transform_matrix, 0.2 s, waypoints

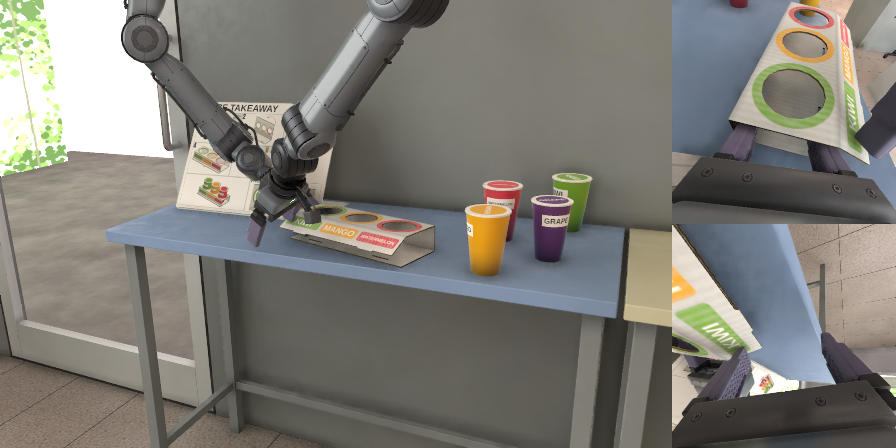R 29 -71 47, 17 59 -79, -96 -7 -26, 92. L 157 -63 21, 15 -80 -58, -98 -19 0, 62. Base. Camera -712 -1023 411, 67 69 -29, 71 -70 -3
right matrix: 0.212 -0.962 0.170 0.029 -0.803 -0.073 0.592 -0.071 -0.557 -0.262 -0.788 0.047; gripper: 0.092
left matrix: 0.104 -0.983 0.154 0.157 -0.568 -0.186 -0.802 -0.063 0.817 -0.004 -0.577 0.021; gripper: 0.062
base: 0.000 0.000 0.000

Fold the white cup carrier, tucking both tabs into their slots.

right matrix: 0.241 -0.944 0.226 0.050 -0.803 -0.063 0.593 -0.069 -0.545 -0.325 -0.773 0.034; gripper: 0.094
left matrix: 0.114 -0.982 0.148 0.145 -0.609 -0.187 -0.771 -0.061 0.785 -0.002 -0.620 0.006; gripper: 0.064
